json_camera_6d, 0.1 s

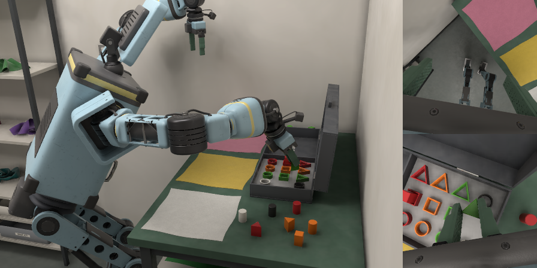R 298 84 1343, 52 73 45, 29 35 -89, 24. L -17 -357 1757, 5 92 38, 34 34 -88, 110. Base. Camera 718, -5 -93 -37
{"right": {"position": [0.298, 0.084, 1.343], "rotation": [0.804, -0.594, 0.033, 0.293, 0.346, -0.891], "gripper": 0.024}, "left": {"position": [-0.017, -0.357, 1.757], "rotation": [0.940, -0.174, 0.295, 0.338, 0.340, -0.877], "gripper": 0.110}, "base": [0.000, 0.000, 0.000]}

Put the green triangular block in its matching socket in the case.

{"right": {"position": [0.321, 0.081, 1.373], "rotation": [0.815, -0.579, -0.007, 0.245, 0.355, -0.902], "gripper": 0.018}, "left": {"position": [-0.017, -0.357, 1.757], "rotation": [0.939, -0.175, 0.295, 0.339, 0.341, -0.877], "gripper": 0.110}, "base": [0.000, 0.000, 0.000]}
